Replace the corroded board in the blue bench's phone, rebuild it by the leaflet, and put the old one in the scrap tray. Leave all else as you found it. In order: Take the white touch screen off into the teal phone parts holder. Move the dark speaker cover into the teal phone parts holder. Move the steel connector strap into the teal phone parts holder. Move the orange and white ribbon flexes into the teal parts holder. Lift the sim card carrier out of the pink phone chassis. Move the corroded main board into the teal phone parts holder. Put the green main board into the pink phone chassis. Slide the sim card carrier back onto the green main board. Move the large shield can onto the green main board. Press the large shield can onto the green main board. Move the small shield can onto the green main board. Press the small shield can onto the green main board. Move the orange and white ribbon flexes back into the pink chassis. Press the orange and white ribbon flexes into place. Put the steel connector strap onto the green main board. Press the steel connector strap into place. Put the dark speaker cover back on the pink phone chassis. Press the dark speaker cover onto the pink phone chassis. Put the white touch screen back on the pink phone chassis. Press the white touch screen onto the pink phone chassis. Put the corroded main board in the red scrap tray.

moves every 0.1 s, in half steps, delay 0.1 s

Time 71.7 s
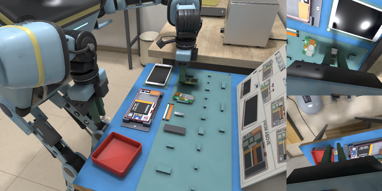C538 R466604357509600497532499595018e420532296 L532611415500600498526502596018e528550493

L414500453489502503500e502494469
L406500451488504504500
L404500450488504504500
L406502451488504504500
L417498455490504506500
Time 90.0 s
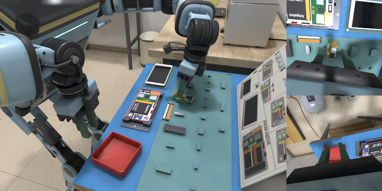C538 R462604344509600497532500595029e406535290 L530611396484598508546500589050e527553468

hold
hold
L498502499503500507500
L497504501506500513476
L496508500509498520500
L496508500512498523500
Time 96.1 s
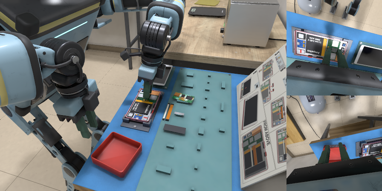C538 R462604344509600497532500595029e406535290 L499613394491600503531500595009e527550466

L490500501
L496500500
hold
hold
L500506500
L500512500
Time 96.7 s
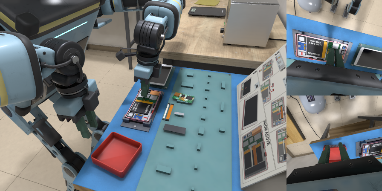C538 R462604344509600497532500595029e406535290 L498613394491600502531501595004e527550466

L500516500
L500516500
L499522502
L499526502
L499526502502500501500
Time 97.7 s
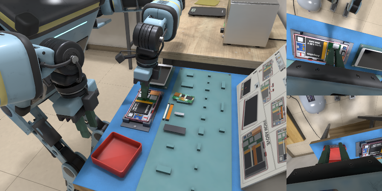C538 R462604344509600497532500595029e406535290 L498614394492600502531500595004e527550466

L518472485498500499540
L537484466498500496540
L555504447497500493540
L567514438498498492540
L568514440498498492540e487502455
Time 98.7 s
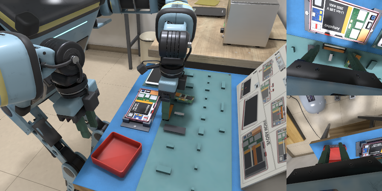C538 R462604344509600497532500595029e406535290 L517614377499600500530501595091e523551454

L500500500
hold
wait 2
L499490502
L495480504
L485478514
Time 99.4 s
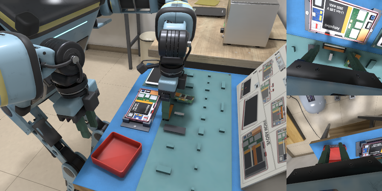C538 R462604344509600497532500595029e406535290 L517612377499600500530501595091e523550454

L468486530500500500460
L451492547500500500460
L437496558500502500464e510488541
L436500560e508486537
L443500552
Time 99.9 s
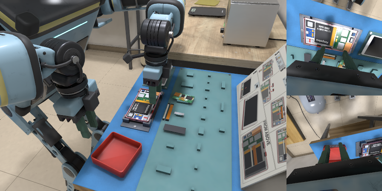C538 R462604344509600497532499595029e406535290 L505609388500600499531501595050e526547462

L460500536
L475500522
L488500512
hold
hold
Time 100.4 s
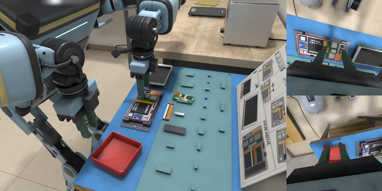C538 R462604344509600497532499595029e406535290 L497609396499600499531501595050e527546467

hold
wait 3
L502504497502500504500
L501508494504500509460
L502514497503498511460
L501518498503498507463
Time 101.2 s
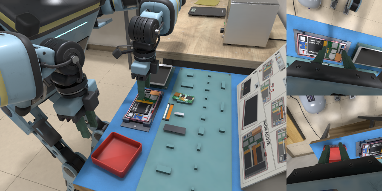C538 R462604344509600497532500595029e406535290 L497610395496600501531500595044e527547466

L501512498501500503500
hold
L500500500500500500500
hold
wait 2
L500506500
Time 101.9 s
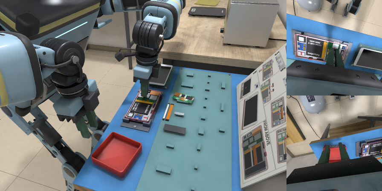C538 R462604344509600497532500595029e406535290 L497613395493600502530500595004e527550466

L500512500
hold
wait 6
L502504501
L502510501
L500516500
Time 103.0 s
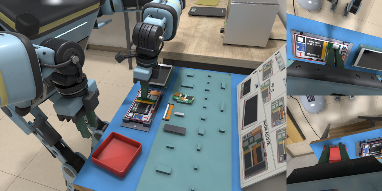C538 R462604344509600497532500595029e406535290 L497614395493600502531500595004e527550466

L500522500
L500526500
L502526501
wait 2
L502516501
L502506501
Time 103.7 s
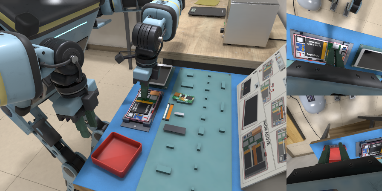C538 R461604344509600497532500595029e406535290 L497614395493600502530500595004e527551466

L501488503500500500500e499488502
L499472502499500495540e497474501
L496472502496500491540
L495486504494502490540
L498496503497500493532
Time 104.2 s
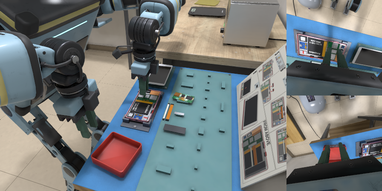C538 R462604344509600497532500595029e406535290 L497610395499600500531501595033e526546466

L500500500499500497500
hold
L500500500
hold
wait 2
L510502492
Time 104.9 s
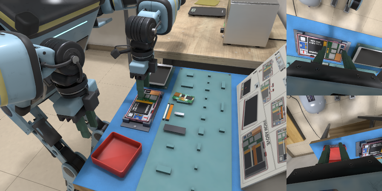C538 R462604344509600497532500595029e406535290 L497610395500600500531500595050e526546466

L524506479500500500540
L544510461
L561512445
L567514438500498500500
L565514441
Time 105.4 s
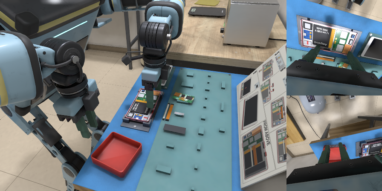C538 R462604344509600497532500595029e406535290 L509612384500600500530500595090e525550460

L552510456
L533506473
L514502488
hold
hold
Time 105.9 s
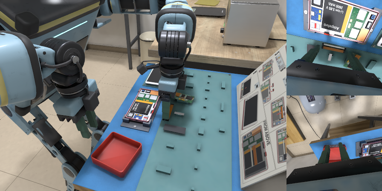C538 R462604344509600497532500595029e406535290 L517614378500600500530500595090e524552454

L500500500
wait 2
L498510499
L498518499
L498522499
L498518499
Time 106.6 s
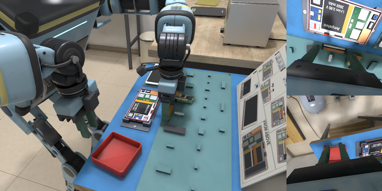C538 R462604344509600497532500595029e406535290 L517616377500600500530500595090e524553454

L498512499
L500504500
hold
L500500500500502500485
hold
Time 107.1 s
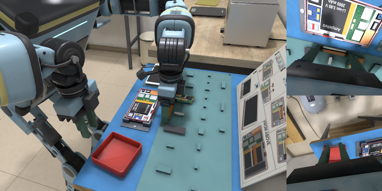C538 R462604344509600497532500595029e406535290 L517618377500600500530500595090e524554454

hold
hold
hold
L500498500500498500492
hold
L500500500500500500500
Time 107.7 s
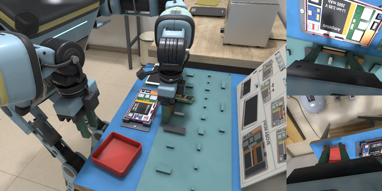C538 R462604344509600497532500595029e406535290 L517618377500600500530500595083e524554454

hold
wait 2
L500488500
L500474500
L493462500
L482462503
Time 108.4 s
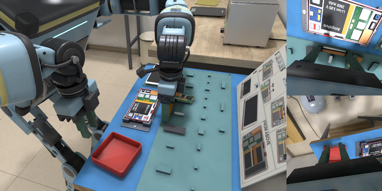C538 R462604344509600497532500595029e406535290 L517615377500600500530500595083e524553454

L455474506
L431490510
L421500511
L427502510
L448506506
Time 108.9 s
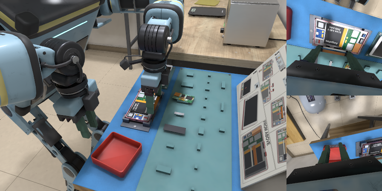C538 R462604344509600497532500595029e406535290 L503610379500600500530500595083e523550454

L470508503
hold
L497502501
hold
hold
hold
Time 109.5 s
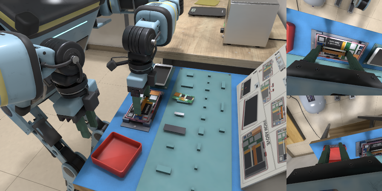C538 R462604344509600497532500595029e406535290 L495611380500600500530500595083e523551452

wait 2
L500506500500502500500
L498512499
L498514499
L501510498
hold
L500502500500500500510
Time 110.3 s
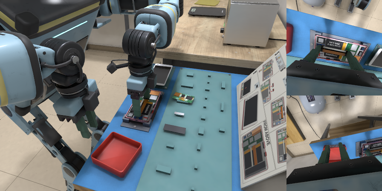C538 R462604344509600497532500595029e406535290 L496614380500600500531500595083e523552452

L500502500500500500506
hold
hold
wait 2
L500494500
L500488500
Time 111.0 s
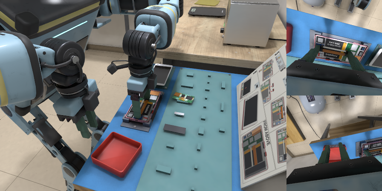C538 R462604344509600497532500595029e406535290 L496614380500600500531500595089e523552452

hold
L500498500500500500481
L500500500
hold
L500500500499500495500
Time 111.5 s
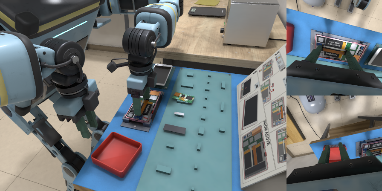C538 R462604344509600497532500595029e406535290 L495613380500600500531500595070e523552452

L500500500496500488500
L500502500495500485500
L500504500495500485500
L500512500496500491500
L500516500
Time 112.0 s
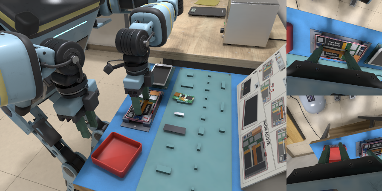C538 R462604344509600497532500595029e406535290 L495613380511599496531500595070e522550451

L500522500
L500526500
L502526501
L502526501502500501500
L502526501503500507500
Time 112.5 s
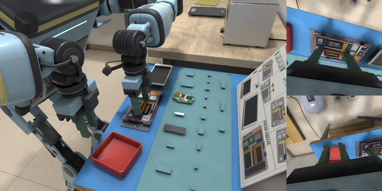C538 R462604344509600497532500595029e406535290 L495614380512599496531500595070e522551451

L502528501505500515500
L500530500506500517500
L500530500505500515500
L500530500504500509500
hold
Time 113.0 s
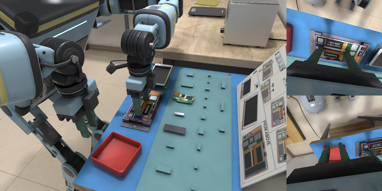C538 R462604344509600497532500595029e406535290 L495614380501600499531501595070e523553452

hold
L502516501
L503502499
L507486500502508501500
L515474498500520500470
L526478495500540500500
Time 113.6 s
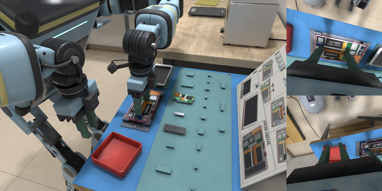C538 R462604344509600497532499595029e406535290 L496613380500600500534500594070e523553452

L538494490500560500500
L547504488499572502500e501502503
L551506489499578502500
L553506490500580500500
L552506491500582500500
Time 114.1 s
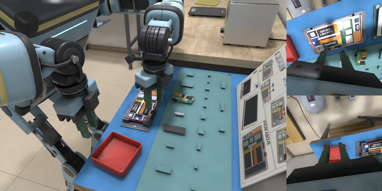C538 R462604344509600497532500595029e406535290 L507610377499600500578501562040e523552453

L553504490498582499500
L551506489498580499500e499502497
L548506489500574500500e497500489
L543504491500566500500e497500493
L531502495498548499500e499500495
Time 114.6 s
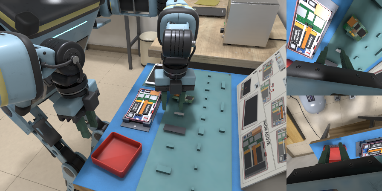C538 R462604344509600497532499595029e406535290 L522612374499600500599501487040e523554451

L518502497498530499500e499504497
L508502498500514500500
hold
hold
hold
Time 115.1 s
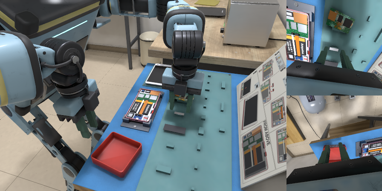C538 R462604344509600497532500595029e406535290 L525612374500600500595500468040e522555451

hold
Re498510499 L501510503
L501520503
L501522503
L500516500498500499500
hold
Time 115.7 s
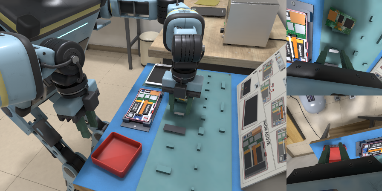C538 R462604344509600497532499595029e405536290 L525615374500600500595500468040e523557451

L500504500
hold
L500500500500500500482
hold
hold
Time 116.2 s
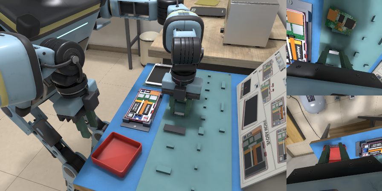C538 R462604344509600497532499595029e406536290 L525617374500600499595500468031e523558452

hold
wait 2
L500490500
L500478500
L492468505
L482468510
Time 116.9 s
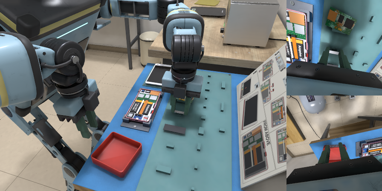C538 R462604344509600497532500595029e406536290 L525615374500600499595500468030e523557452

L462480524
L442492538500498500500
L426498547e512492535
L418500551e509492531
L423500547502500501500e506494525
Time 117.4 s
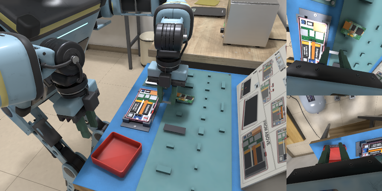C538 R462604344509600497532499595029e405537290 L513610382501600499595499469030e525554458

L438500538
L461506526
L478510513
L490508506
hold
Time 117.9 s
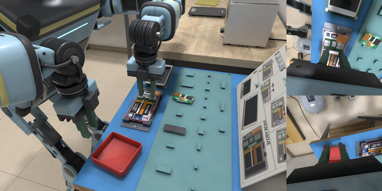C538 R462604344509600497532499595029e405536290 L499611390500600499595499469030e526554463

hold
hold
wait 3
L503506499
L503510499
L501512498
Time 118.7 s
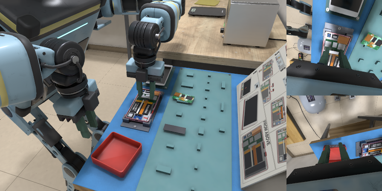C538 R462604344509600497532500595029e405536290 L499612390500600500595500469030e526555463

L500510500
hold
L500502500500502500510
L500500500500502500506
hold
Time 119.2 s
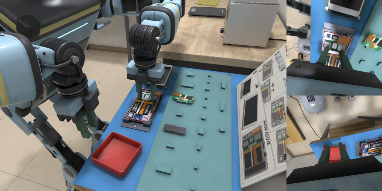C538 R462604344509600497532500595029e405536290 L499614390500600500595500468036e527556463

hold
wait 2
L500494500
L500488500
hold
L501498498500500500479
